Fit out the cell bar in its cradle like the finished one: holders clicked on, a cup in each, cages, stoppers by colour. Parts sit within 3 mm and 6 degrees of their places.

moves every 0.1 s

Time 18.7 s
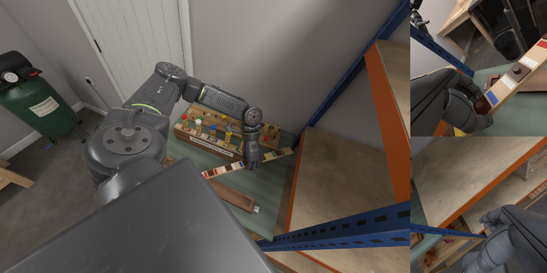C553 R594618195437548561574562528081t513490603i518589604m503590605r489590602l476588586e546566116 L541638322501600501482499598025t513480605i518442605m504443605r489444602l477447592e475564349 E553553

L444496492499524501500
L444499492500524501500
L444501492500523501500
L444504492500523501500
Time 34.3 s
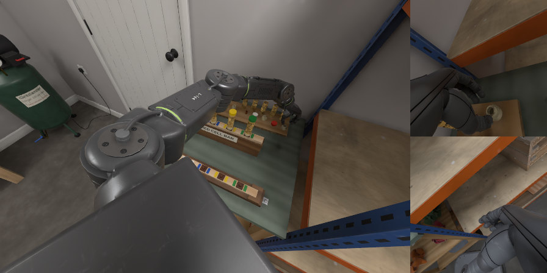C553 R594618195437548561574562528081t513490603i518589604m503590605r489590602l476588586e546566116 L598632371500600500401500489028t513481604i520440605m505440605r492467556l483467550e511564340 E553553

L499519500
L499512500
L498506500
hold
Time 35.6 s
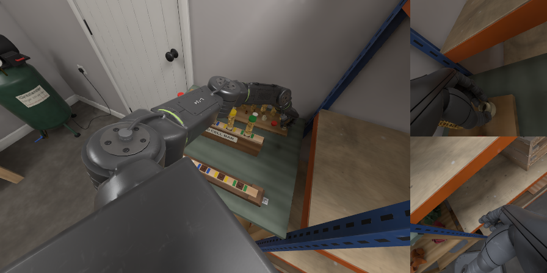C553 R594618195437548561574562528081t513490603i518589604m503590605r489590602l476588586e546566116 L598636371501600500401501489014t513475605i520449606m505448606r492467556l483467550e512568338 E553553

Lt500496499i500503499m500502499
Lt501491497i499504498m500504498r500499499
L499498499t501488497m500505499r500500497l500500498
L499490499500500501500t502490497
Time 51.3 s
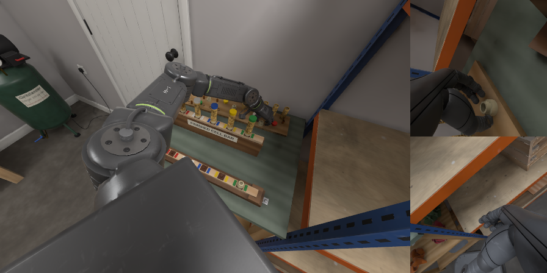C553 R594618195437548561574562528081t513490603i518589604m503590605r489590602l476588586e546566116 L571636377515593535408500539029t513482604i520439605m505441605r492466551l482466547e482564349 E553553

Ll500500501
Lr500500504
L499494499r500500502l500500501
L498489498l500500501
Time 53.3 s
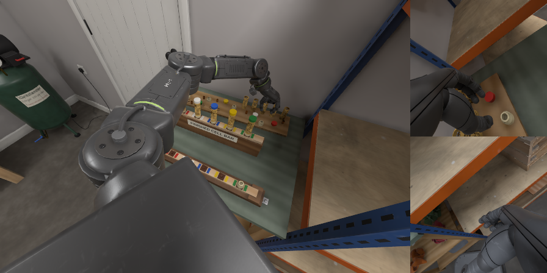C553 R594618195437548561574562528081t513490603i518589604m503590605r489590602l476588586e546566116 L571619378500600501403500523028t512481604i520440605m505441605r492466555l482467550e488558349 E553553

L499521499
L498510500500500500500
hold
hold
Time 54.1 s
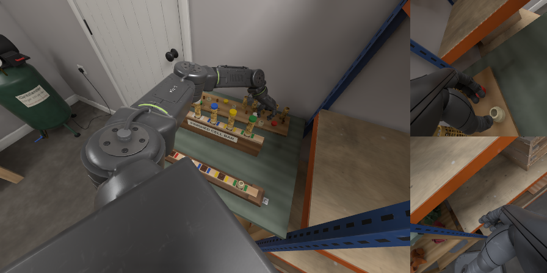C553 R594618195437548561574562528081t513490603i518589604m503590605r489590602l476588586e546566116 L571629378500600500403500524028t512481604i520440605m505441605r492466555l482467550e490562348 E553553

L499526499e510511496
L499520499
L499512500
L499505500
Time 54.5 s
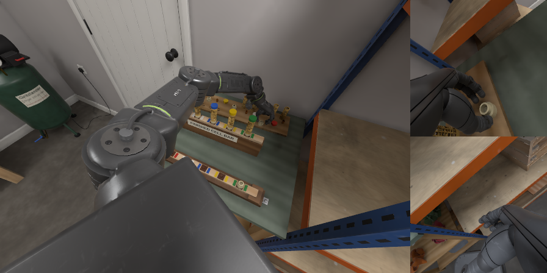C553 R594618195437548561574562528081t513490603i518589604m503590605r489590602l476588586e546566116 L571635378500600500403500523028t512481604i520440605m505441605r492466555l482467550e492565347 E553553

hold
L499500499
Lt500498500i500502500m500502500
Lt500495500i500504500m500504500
Li500504500
Lt500496500i500504500m500504500
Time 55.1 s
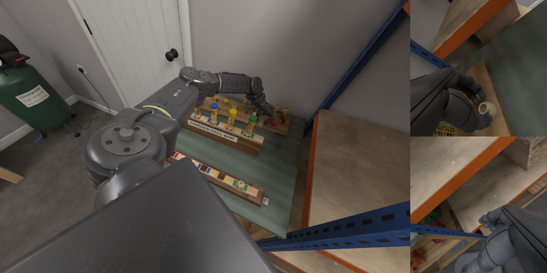C553 R594618195437548561574562528081t513490603i518589604m503590605r489590602l476588586e546566116 L571636378500600500403500523022t513478604i520443605m505444605r492466555l482467550e492566347 E553553

Lt500496500i500504500m500504500
Li500504500m500504500
Lt500497500i500505500m500504500
Lt500496500i500505500m501500500
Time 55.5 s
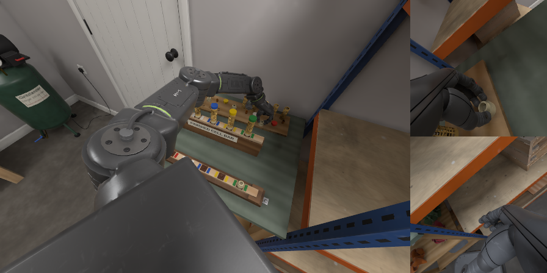C553 R594618195437548561574562528081t513490603i518589604m503590605r489590602l476588586e546566116 L571636378500600500403500523015t513475604i520448605m505447605r492466555l482467550e492566347 E553553

Lt500501500i500505500
Lt500499500i499500500m500501500
Lt501494498i499502499m500503499l501500499
Lt501490498i499502499m500504499r500500498l501500498
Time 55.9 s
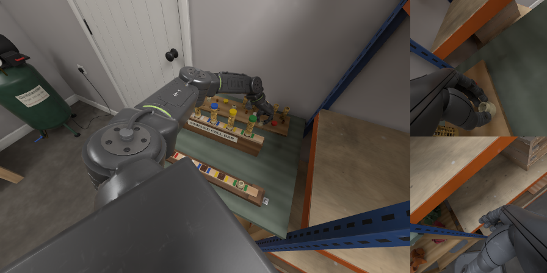C553 R594618195437548561574562528081t513490603i518589604m503590605r489590602l476588586e546566116 L571636378500600500403500523014t512475605i520449605m505448605r492466555l482467550e492566347 E553553

L499498500t501492498m500503499
L499489499i499504499r500500497l501500498
L499477499l500500498
L498459499500503500500m500503499r500500498
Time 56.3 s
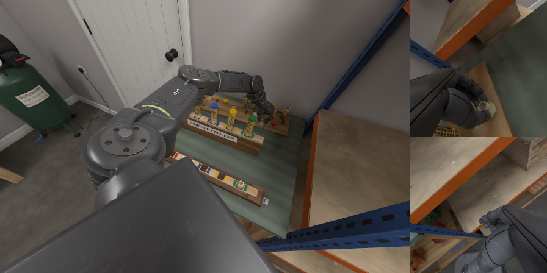C553 R594618195437548561574562528081t513490603i518589604m503590605r489590602l476588586e546566116 L571633377500600500403500523011t513473604i520449606m505448605r492467552l483467548e491564347 E553553

L497445499500506500500i499505498r500500498l500500498
L496435496500509499500r500500498
L494432492500511500500t501492498r500500498l501499498e488469506
L489433486500513500500t501491497m499503498r500500498e483469505
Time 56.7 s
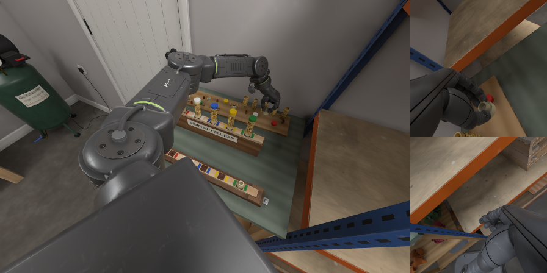C553 R594618195437548561574562528081t513490603i518589604m503590605r489590602l476588586e546566116 L570613376500600501405500532011t513473604i520449605m506449605r492467550l482467546e486555350 E553553

L484436480499513500500t501490497l500499498e480470505
L477443471499513500500i499506498m500504498r500499498
L471450464499513500500m500504499
L465459456500513500500
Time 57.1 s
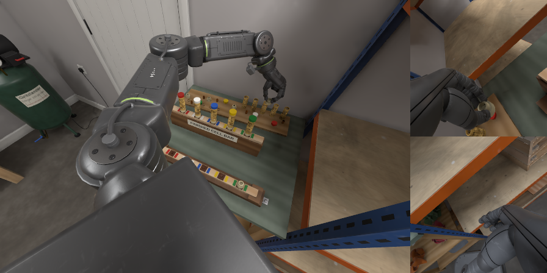C553 R594618195437548561574562528081t513490603i518589604m503590605r489590602l476588586e546566116 L564593368501600501411500546011t513473604i520449605m505449604r492466548l482466544e477546351 E553553

L462469451499513501500
L459479447499514501500t500491497r499499499l500499499
L458486445499514501500
L457491445499514500500e459498492
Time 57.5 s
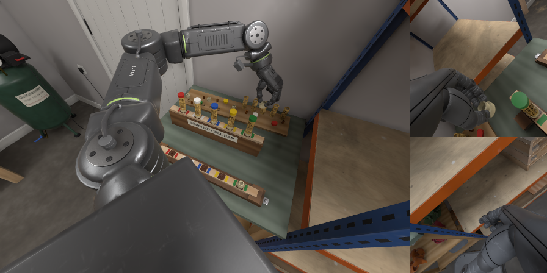C553 R594618195437548561574562528081t513490603i518589604m503590605r489590602l476588586e546566116 L551584351500600501419500559011t512473604i520449605m505449605r492465547l482465543e462544350 E553553

L457496445499513500500
L458505445499513500500
L459515446499513501500
L461526449499513501500
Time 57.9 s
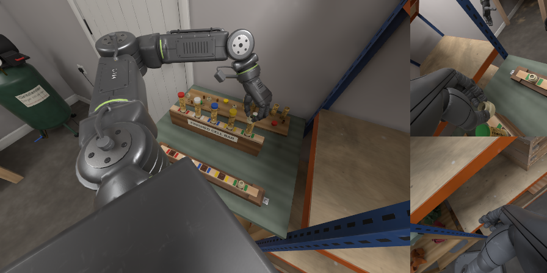C553 R594618195437548561574562528081t513490603i518589604m503590605r489590602l476588586e546566116 L537585333501600502429500570011t512473604i520449605m505449605r491465547l482465543e449544347 E553553

L463534452498513501500
L466542455498513501500
L468546458499514501500
L471551462499514500500
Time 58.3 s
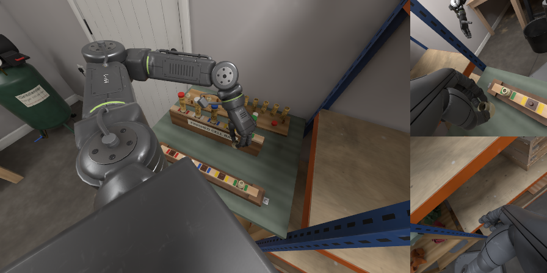C553 R594618195437548561574562528081t513490603i518589604m503590605r489590602l476588586e547566116 L526598317500600501441499581011t512473604i520449605m505449605r491465547l482465543e441548344 E553553

L474553467499513500500
L480551475499511500500
L486546483500509500500
L493535491500506500500
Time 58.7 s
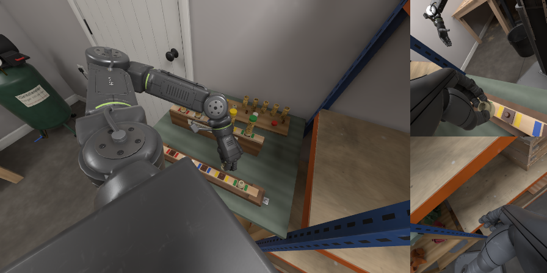C553 R594618195437548561574561528081t513490603i518589604m503590605r489590602l476588586e547566116 L518615308500600500452500588011t512473604i520449605m505449605r491465547l482465543e441551343 E553553

L497525496
L499514498
hold
L499501499
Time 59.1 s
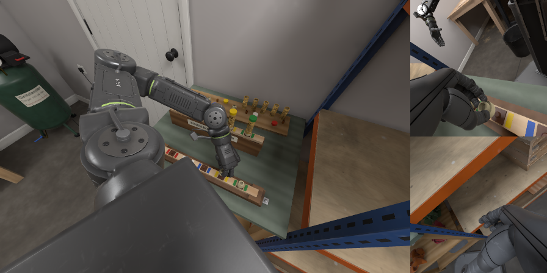C553 R594618195437548561574562528081t513490603i518589604m503590605r489590602l476588586e546566116 L518622307500600500455500589011t512473604i520449605m505449605r491465547l482465543e442553344 E553553

hold
hold
L500505501
L500511502
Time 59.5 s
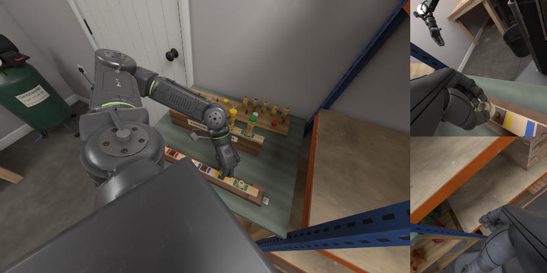C553 R594618195437548561574562528081t513490603i518589604m503590605r489590602l476588586e546566116 L518623307500600500455500589011t512473604i520449605m505449605r491465547l482465543e443553344 E553553

L499515502e506500503
L499514501
L499511500
L500508499
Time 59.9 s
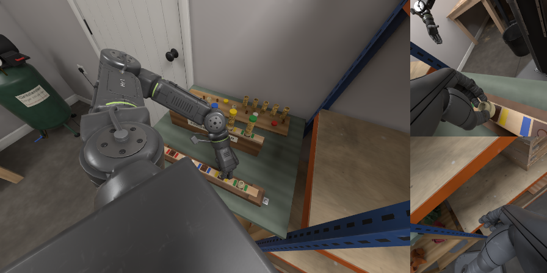C553 R594618195437548561574562528081t513490603i518589604m503590605r489590602l476588586e546566116 L518628307500600500455500589011t512473604i520449605m505449605r491465547l482465543e444553345 E553553

L499507500
L499506500
L499507500
L499509500
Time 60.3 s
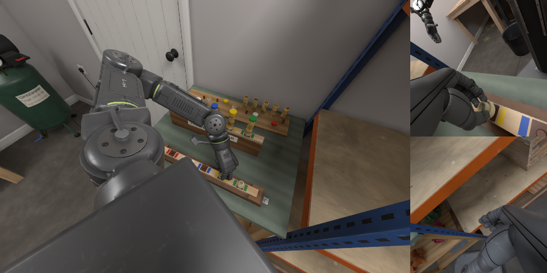C553 R594618195437548561574561528081t513490603i518589604m503590605r489590602l476588586e547566116 L518630307500600500455500589011t512473604i520450605m505449604r491465547l482465543e445554345 E553553

L499511500
L499511501
L499510501t502490498r500499500
L499508501
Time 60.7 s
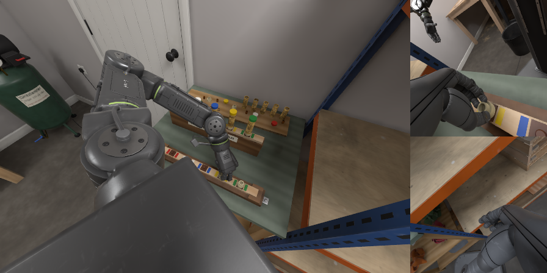C553 R594618195437548561574561528081t513490603i518589604m503590605r489590602l476588586e547566116 L518631307501600500455500589011t512474604i520451604m505450603r491465547l482465543e446554346 E553553

hold
hold
L499503501
L499498501t501491498i500503500m500502500
L499498501t500497500i500501500m500501500
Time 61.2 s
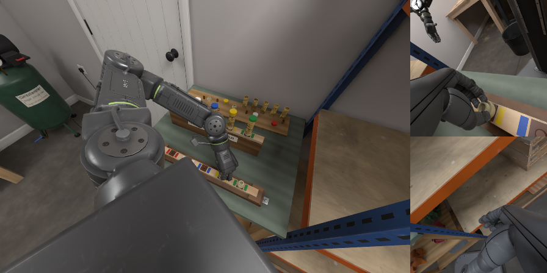C553 R594618195437548561574561528081t513490603i518589604m503590605r489590602l476588586e547566116 L518631307500600500455500589011t512474604i520450605m505450604r492464547l482465543e446554346 E553553

L499498501t500501500i500500499m500500499
Lt500502500i500499499m500499499
Lt500503499i500498499m500499499
Lt500502500m500498500
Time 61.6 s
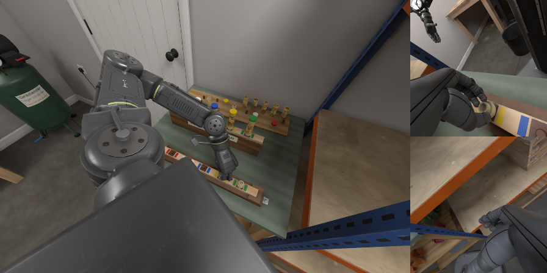C553 R594618195437548561574562528081t513490603i518589604m503590605r489590602l476588586e546566116 L518630307500600500455500589015t512476604i520448604m505448603r492464547l482465543e445554345 E553553

Lm500499500
Li500498500r500500501l500500501
L500498500t501502500i500495501m500496501l500501501
L500490500500499500500t501504500i500494501m500494501r500502505l500502504
L500478500500497500500t501503500i500495501m500494501r500501503l500501503
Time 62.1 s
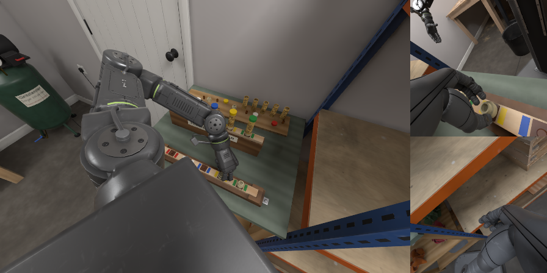C553 R594618195437548561574562528081t513490603i518589604m503590605r489590602l476588586e546566116 L518629307500600500454500589024t512480605i520443605m505443604r492465550l482467545e445554345 E553553

L500462503500492500500i500497501m500496501r500502504l501502503
L501449508500486500500r500501503l501500504
L503442517500481500500
L505440524500479500500
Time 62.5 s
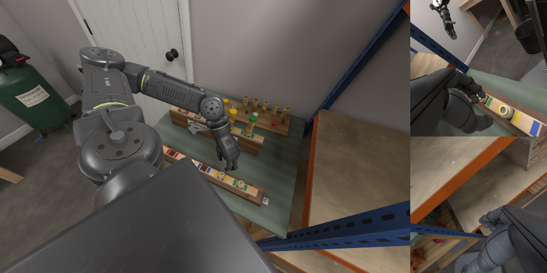C553 R594618195437548561574562528081t513490603i518589604m503590605r489590602l476588586e547566116 L519612311500600500440500580027t513481605i520441606m505441605r492467554l482467549e438550342 E553553

L507443533499479500500r500500502l500500501
L509447540499479500500
L511454547499479500500
L512459552500478500500
